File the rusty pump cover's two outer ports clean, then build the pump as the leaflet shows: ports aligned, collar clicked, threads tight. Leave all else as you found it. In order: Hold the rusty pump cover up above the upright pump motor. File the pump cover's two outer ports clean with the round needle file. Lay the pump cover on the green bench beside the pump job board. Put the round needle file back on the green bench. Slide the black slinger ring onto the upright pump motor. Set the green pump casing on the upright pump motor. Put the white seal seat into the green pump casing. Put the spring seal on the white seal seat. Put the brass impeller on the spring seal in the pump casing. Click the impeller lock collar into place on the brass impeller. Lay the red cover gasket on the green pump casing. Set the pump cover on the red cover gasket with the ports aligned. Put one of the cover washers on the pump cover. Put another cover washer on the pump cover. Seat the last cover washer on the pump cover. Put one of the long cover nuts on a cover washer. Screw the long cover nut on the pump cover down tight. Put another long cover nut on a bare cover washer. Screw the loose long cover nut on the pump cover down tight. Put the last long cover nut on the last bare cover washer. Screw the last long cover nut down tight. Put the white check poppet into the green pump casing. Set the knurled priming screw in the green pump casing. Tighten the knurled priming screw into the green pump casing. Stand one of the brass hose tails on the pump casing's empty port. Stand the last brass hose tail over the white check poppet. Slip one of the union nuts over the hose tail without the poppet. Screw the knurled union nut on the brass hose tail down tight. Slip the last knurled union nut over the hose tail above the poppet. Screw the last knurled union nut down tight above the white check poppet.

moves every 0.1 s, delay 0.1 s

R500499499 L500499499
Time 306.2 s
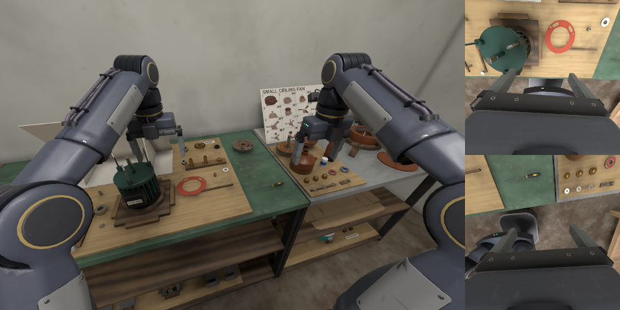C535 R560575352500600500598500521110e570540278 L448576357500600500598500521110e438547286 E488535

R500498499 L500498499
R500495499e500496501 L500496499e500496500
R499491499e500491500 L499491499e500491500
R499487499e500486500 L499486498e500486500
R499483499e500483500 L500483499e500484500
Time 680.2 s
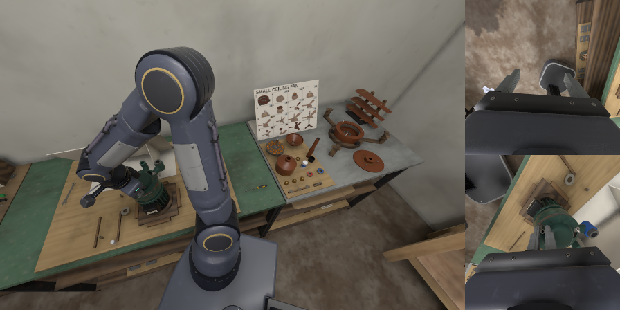C551 R417642323495598517425485564010e481535314 L364620165501600501498499600092e431538198 E424552

R502500500498553509500
R502500500498553509500
R502500500498553509500
R502500500498552509500
R502500500498553509500e498498492
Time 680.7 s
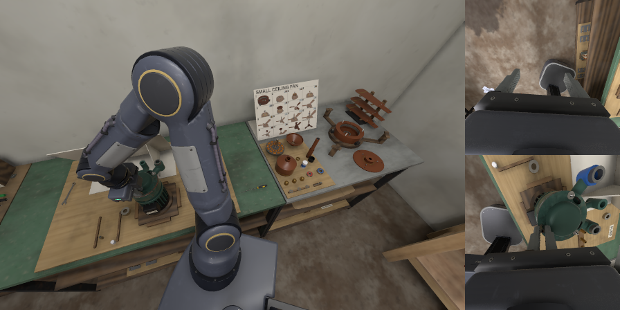C551 R417642323495599516513484598010e481534313 L364620165501600501498499600092e431539198 E424552

R502500500498554509500
R502500500498552509500
R502500500498553509500
R502500500497554509500
R502500500497553509500
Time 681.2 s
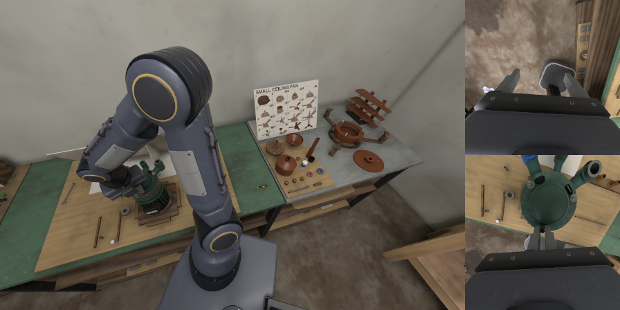C551 R417642323495598517590497544009e480533309 L364620165501600501498499600092e431539198 E424552

R502499500497553509500
R502499500497553509500
R502499501497554509500
R502500501498541507500
R502500500499521503500
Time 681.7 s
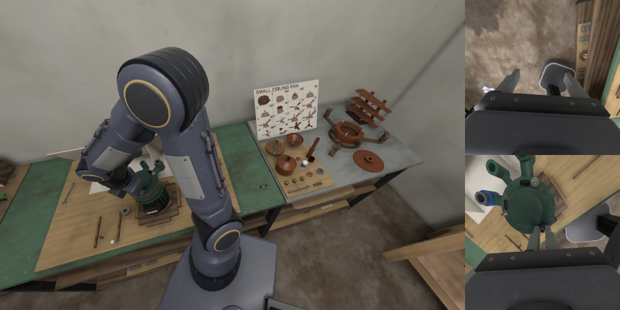C551 R418642323495599516587512452010e479533306 L364620165501600501498499600092e431538198 E424552

R502500500500506501500
hold
hold
R502500500500513502500
R502500500499526505500e497499490
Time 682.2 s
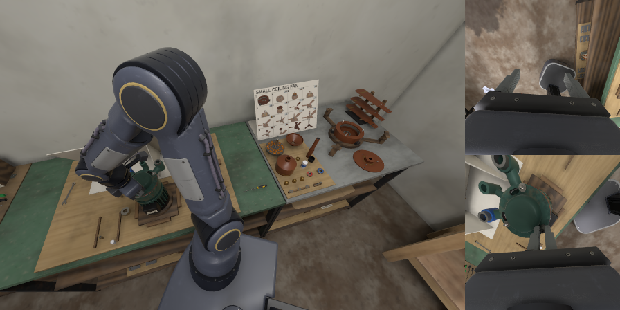C551 R417642323496599516579513441010e478532305 L364620165501600501498499600092e431539198 E424552

R501500500499532506500
R501500499499530506500
R501500500499520504500
hold
R501500500500502500500
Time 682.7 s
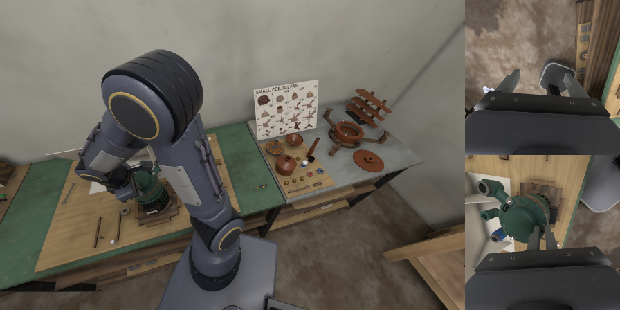C551 R417642323495599516545517412011e478532301 L364620165501600501498499600092e431539199 E424552

hold
hold
R501500500500500500510
R501500500500500500505
hold
hold
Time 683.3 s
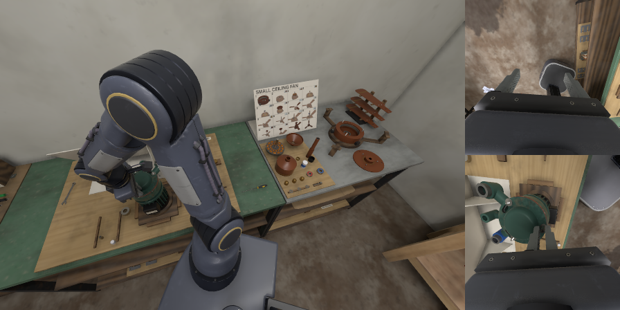C551 R417642323496599516544516412013e477532301 L364620165501600501498499600092e431539199 E424552

R501498500501500501509
R498489501500499500500
R492480504499496499500
R475484511498490498500
R460494517497484497500
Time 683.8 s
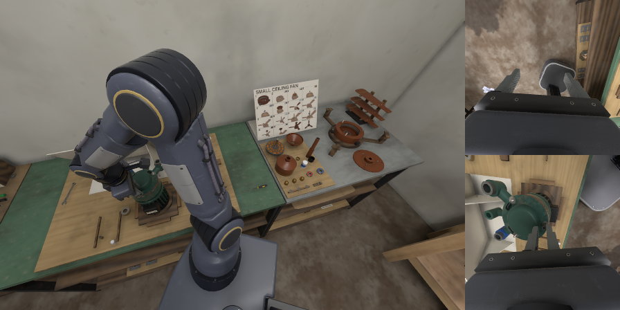C551 R414637325496599515548516414021e476532302 L364620165501600501498499600092e430539199 E424552

R452503520496480496500
R452509520496479497500
R458520518496482498500
R464531516497486498500
R467541514497487499500
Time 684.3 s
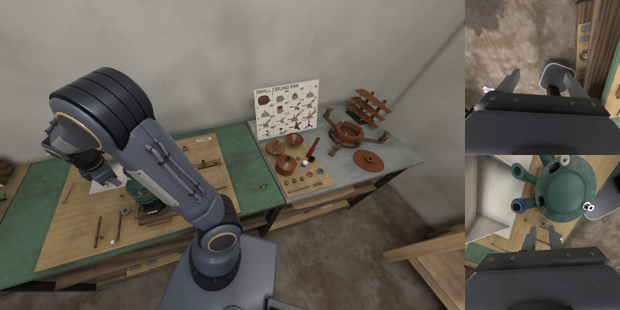C551 R391643335499600507574506433025e450543305 L364620165501600501498499600092e431538198 E424552

R471546512498488500500
R474547511498489500500
R475546510498490500500
R475545510498490500500
R477541510498491500500
